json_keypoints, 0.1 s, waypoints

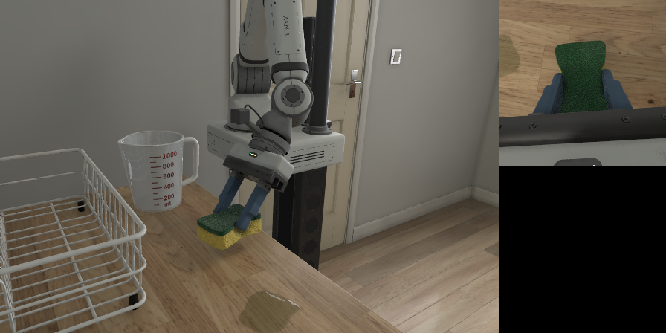R 413 480 63, 62 13 -77, 21 -98 0, 46. Camera 707 981 352, -52 -79 -33, -84 54 2
{"arm": {"points": [338.0, 464.6, 155.1, 405.9, 512.7, 62.5, 419.6, 448.1, 62.6]}}

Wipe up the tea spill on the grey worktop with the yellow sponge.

{"arm": {"points": [389.3, 529.9, 146.2, 455.1, 581.5, 54.3, 471.9, 518.9, 54.0]}}
